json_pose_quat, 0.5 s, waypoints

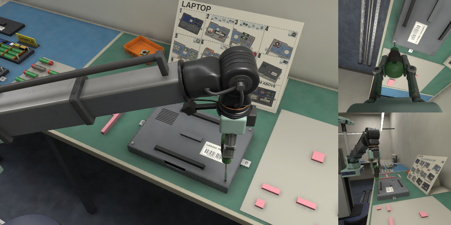R 389 -732 202, 0 -1 -100, 94 34 0, 31. Base. Camera -59 -847 820, 58 35 -74, 46 -88 -6
{"arm": {"position": [0.389, -0.732, 0.202], "rotation": [0.000, 0.575, 0.818, -0.003], "gripper": 0.031}, "base": [0.000, 0.000, 0.000]}

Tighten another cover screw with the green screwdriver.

{"arm": {"position": [0.394, -0.733, 0.202], "rotation": [-0.002, 0.967, 0.253, 0.002], "gripper": 0.022}}
